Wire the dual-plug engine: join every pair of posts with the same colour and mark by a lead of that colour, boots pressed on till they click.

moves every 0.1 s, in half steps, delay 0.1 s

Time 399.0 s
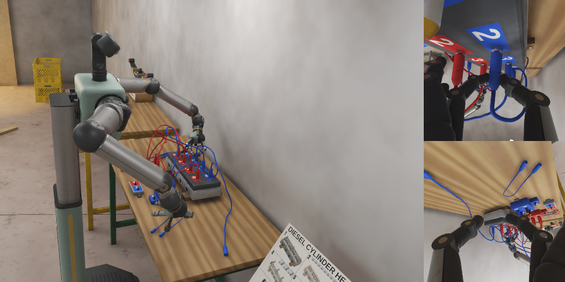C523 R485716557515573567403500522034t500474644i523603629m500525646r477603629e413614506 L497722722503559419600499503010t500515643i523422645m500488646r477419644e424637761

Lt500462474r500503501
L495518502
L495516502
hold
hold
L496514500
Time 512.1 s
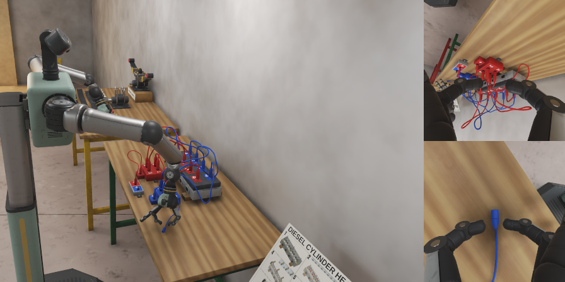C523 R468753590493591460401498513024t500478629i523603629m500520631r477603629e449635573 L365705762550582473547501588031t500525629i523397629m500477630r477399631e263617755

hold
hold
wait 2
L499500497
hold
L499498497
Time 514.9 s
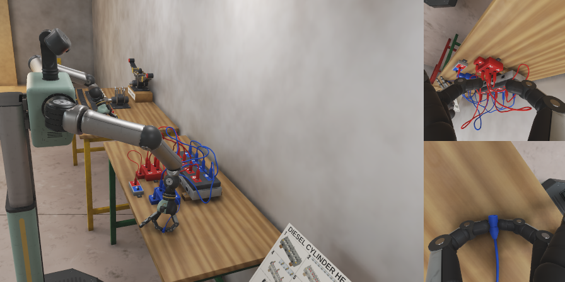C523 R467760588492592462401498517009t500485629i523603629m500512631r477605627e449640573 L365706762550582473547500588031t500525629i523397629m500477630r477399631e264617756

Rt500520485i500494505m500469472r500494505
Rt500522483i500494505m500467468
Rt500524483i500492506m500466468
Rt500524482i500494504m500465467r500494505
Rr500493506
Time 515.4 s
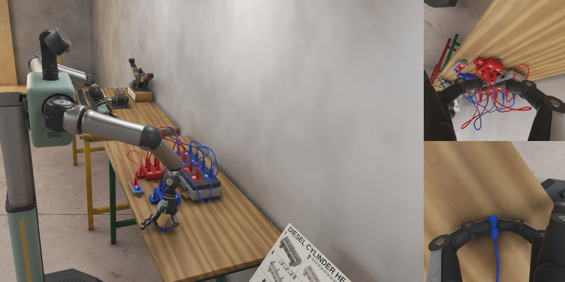C523 R467761588491592462401497517007t500486628i523592638m500510630r477604627e449640573 L365706762550582473547500588031t500525629i523397629m500477630r477399631e264617756

Ri500499500m500465466
R496492500502502496500t500521484i500502499m500467470
R492470502509502496500t500519486m500470474
R480442512520504492500t500518487m500471475r500494505e495464420
R463420523535508489500t500515490i500501499m500475480r500494505e479456373
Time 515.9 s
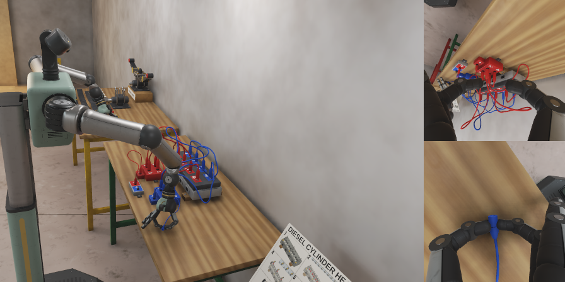C523 R466756589492594467402498517006t500486628i523587641m500510631r477599632e449638569 L366706763550582473547501588031t500525629i523397629m500477630r477399631e264617756

R449416536548512487500t500512492i500498501m500479485r500494505e464456359
R442426546554512488500t500511493i500499501m500481486r500493505
R435440554554512488500t500512492i500502499m500479485r500493504
R435450563553516485500t500514491i500504497m500477483r500493504
R433458571553518485500t500515490m500475481r500493504
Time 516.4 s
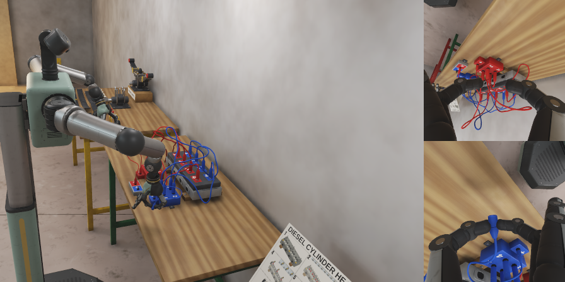C523 R451737603504599512404501528007t500486628i523586642m500510631r477589639e438629534 L365705762550582473547500588031t500525629i523397629m500477630r477399631e264617755

R433466578551516484500m500476481r500493504
R434474585550516483500i500503498r500494503e465528463
R438482591546518482500r500494503e487536491
R445490595542518481500r500495503e506550514
R455496594536514483500e517564536
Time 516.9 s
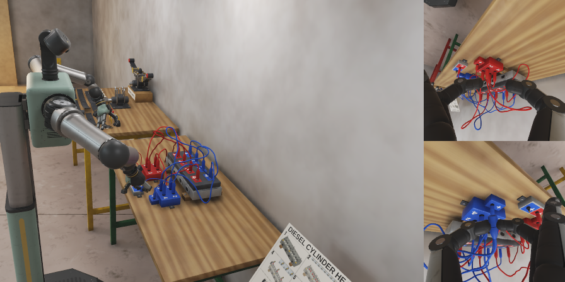C523 R435729627526582551410501544007t500486628i523584643m500510631r477581643e428635520 L365705762550582473547500588031t500525629i523397629m500477630r477399631e264618756

R462502593531512485500
R466508598529512484500
R471516600528512486500
R476528600524512485500e501628614
R480536596521510486500e491614618
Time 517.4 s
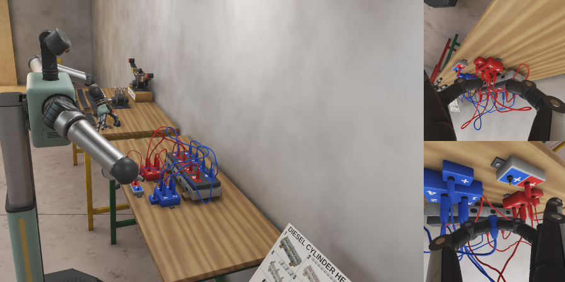C523 R427730654543562566416499555007t500486628i523585643m500510631r477578645e433659537 L366706762550582473547500588031t500525629i523397629m500477630r477399631e264618756

R485538571515506490500e486582590
R494532542508502493500
R495518518t500513492m500478484r500499500
R496506503501500498500t500509495i500502498m500483489r500498501
Rt500506497m500488493r500497501
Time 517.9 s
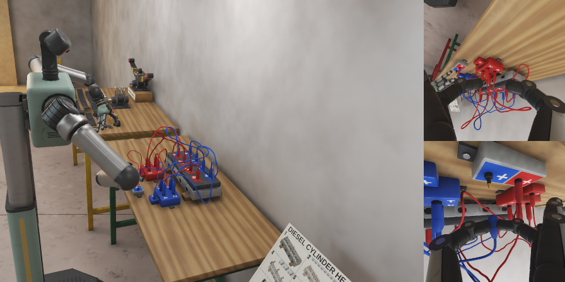C523 R425737668549553569419500558007t500486628i523585643m500510631r477577646e430677556 L365706762550582473547501588031t500525629i523397629m500477630r477399631e264618756

Ri500503498r500499500
hold
Rr500502499
R497506496506500497500
R498516495515500490500
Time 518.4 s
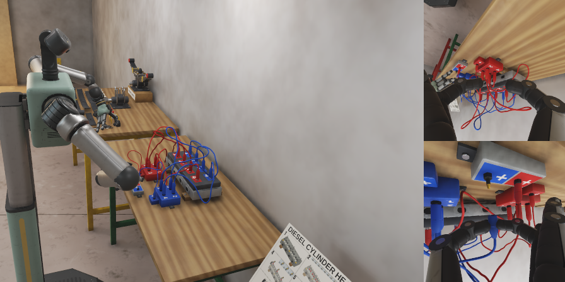C523 R425737668550552569419500558007t500485629i523584643m500510631r477576646e430677556 L365706763550582473547501588031t500525629i523397629m500477630r477399631e264618756

R498522492520500488500t500508496i500504497m500487492
R498522492523500487500t500507496m500488492
R498528492517500489500
R498536495
R497532496e491512513
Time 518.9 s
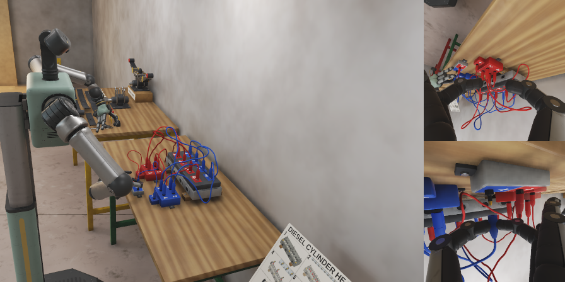C523 R425744666554536576418499558007t500485629i523583643m500510631r477577645e424685557 L365706762550582473547500588031t500525629i523397629m500477630r477399631e264618756

R496516495
R497504494
R498502495
R501502498
R500502500
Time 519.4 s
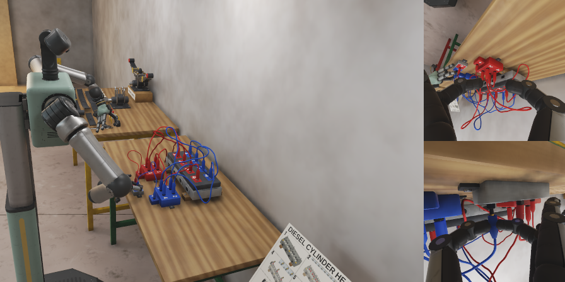C523 R425748666554536576418499558007t500485629i523583643m500510631r477577645e422687558 L365706762550582473547500588031t500525629i523397629m500477630r477399631e264618756

hold
hold
Rt500509495m500486491
R498502499t500512492i500506496m500481486r500502499
R498510499t500519487m500472477r500503499
R498518499t500522483m500468469r500502499
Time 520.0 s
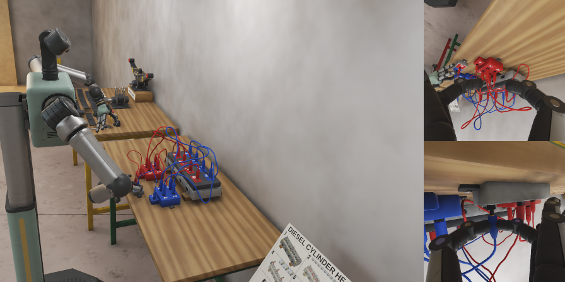C523 R425748666554536576418499558007t500485629i523583643m500510631r477577645e422687558 L365706762550582473547500588031t500525629i523397629m500477630r477399631e264618756

R498524499t500524481m500466465
R496528498500500500500r500499500
hold
R496518498m500465466
hold
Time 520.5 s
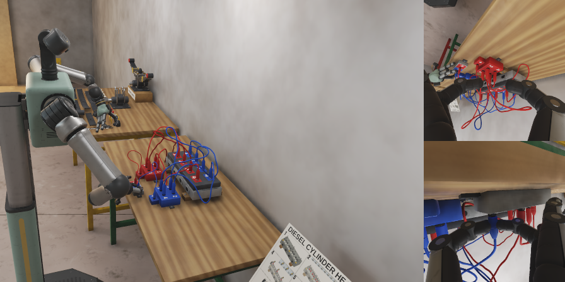C523 R425751666554534577419499558007t500486628i523585643m500510630r477578645e421688559 L365705762550582473547500588031t500525629i523397629m500477630r477399631e264618756

R496516498
hold
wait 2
R496510498
R496504498t500519487i500503498m500471476
Rt500507496i500501499m500488493
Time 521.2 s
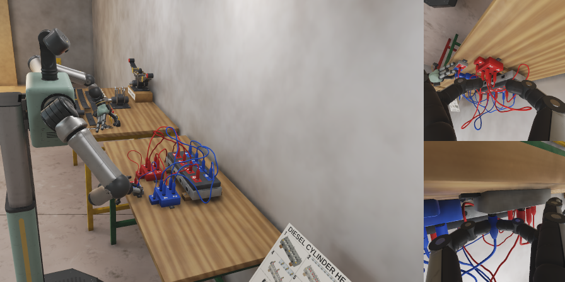C523 R425751666554535577419499558007t500486628i523585643m500510630r477578645e421688559 L365706762550582473547500588031t500525629i523397629m500477630r477399631e264618756

Rt500499500i500501500m500499500
Rm500501500
R498502499t500499500
Rt500499500m500501500
Rt500497500i500502499m500504500r500503499
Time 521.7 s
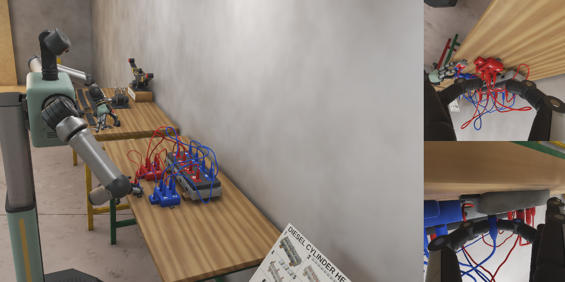C523 R425751666554535576418499558009t500484628i523585643m500511631r477578645e421688559 L365706762550582473547500588031t500525629i523397629m500477630r477399631e264618756

Rt500493500i500507495m500509500r500510495
Rt500489501i500510493m500511499r500517491
R499500497t500490501i500510492m500510500r500516490
Rt500495500i500509494m500506500r500513491
Rt500499500
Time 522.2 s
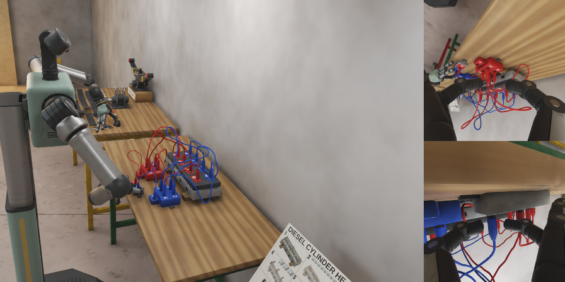C523 R425751666554535577418499558030t500475629i523592638m500522630r477595636e421688559 L365706763550582473547500588031t500525629i523397629m500477630r477399631e264618756

Ri500510492r500508493
Ri500506495
R498496495i500505495
R488488480499500502500
R477478458496500503500i500502498
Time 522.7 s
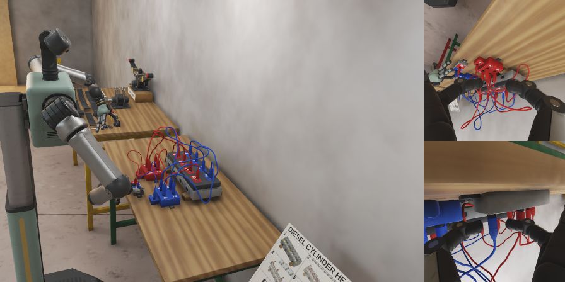C523 R424751666554535576418499558031t500474629i523601631m500523631r477600632e421688558 L365706763550582473547501588031t500525629i523397629m500477630r477399631e264618756

R471464430492498502500e492478430
R471452410489494503500r500503497e494460406
R481448399486492506500e493436385
R496448398481492506500
R508446400480492508500
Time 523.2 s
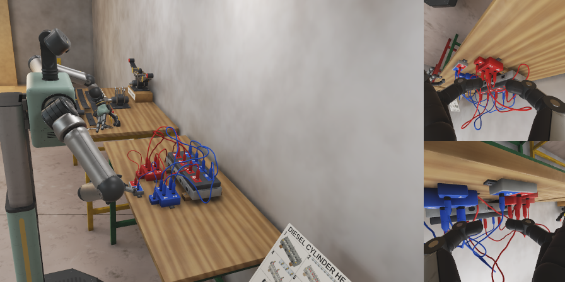C523 R418740644549546574416502554031t500475629i523603629m500523631r477600631e420679538 L365705762550582473547500588031t500525629i523397629m500477630r477399631e264618756

R516446402479492509500r500504497e477376386
R525448402479492509500e453364384
R529448402482492508500r500503498e434358394
R535450405484492509500
R539452405484494509500
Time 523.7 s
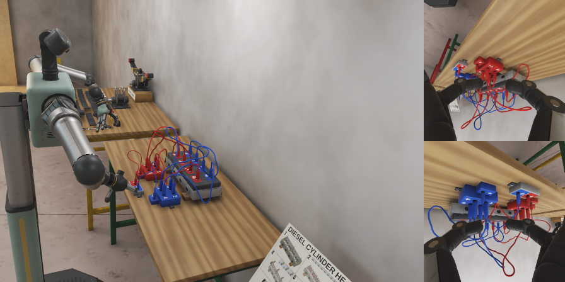C523 R424726618539563567412504548031t500475629i523603629m500523631r477604628e411645507 L366706762550582473547501588031t500525629i523397629m500477630r477399631e264618756

R546454405484494509500r500499501
R550456406484494509500
R553458406484494512500e417454476
R554460407485494510500
R558460408485496510500
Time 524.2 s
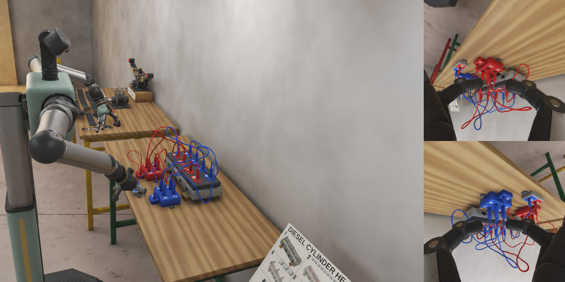C523 R436713592530576558410503543031t500475629i523603629m500523631r477602629e385621493 L365706762550582473547500588031t500525629i523397629m500477630r477399631e264618756

R557462415488496510500
R547468432489496508500
R530480457
R516490479497498501500
hold
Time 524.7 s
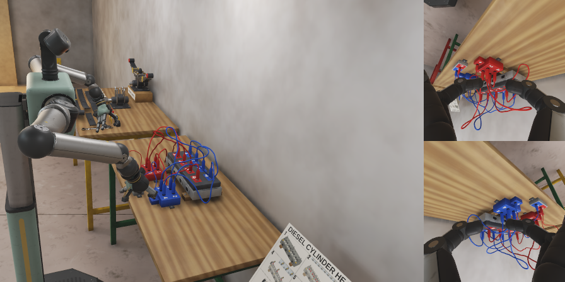C523 R448705574523582552408500540031t500475629i523603629m500523631r477603629e378617492 L366706762550582473547500588031t500525629i523397629m500477630r477399631e264618756

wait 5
R498500499
hold
R496500498
hold
hold
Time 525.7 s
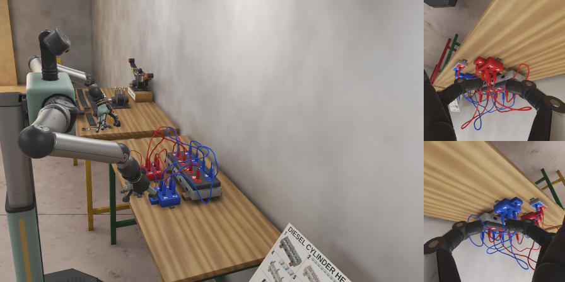C523 R448705574523582552408500539031t500475629i523603629m500523631r477603629e378617492 L366706762550582473547500588031t500525629i523397629m500477630r477399631e264618756

hold
hold
hold
hold
hold
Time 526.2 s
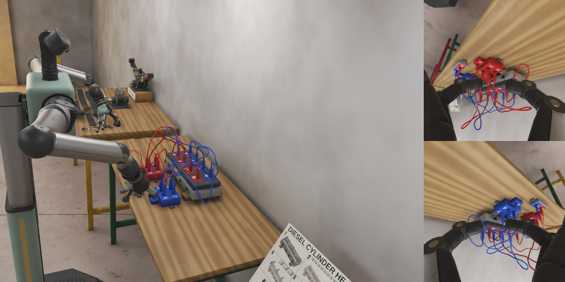C523 R448705574523582552408500539031t500475629i523603629m500523631r477603629e378616492 L366706762550582473547500588031t500525629i523397629m500477630r477399631e264618756

hold
hold
hold
hold
hold
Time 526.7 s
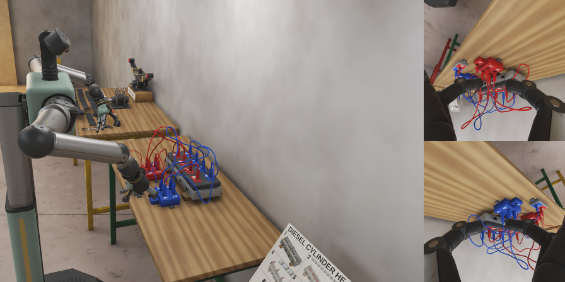C523 R448705574523582552408500539031t500475629i523603629m500523631r477603629e378616492 L366706762550582473547500588031t500525629i523397629m500477630r477399631e264618756

done
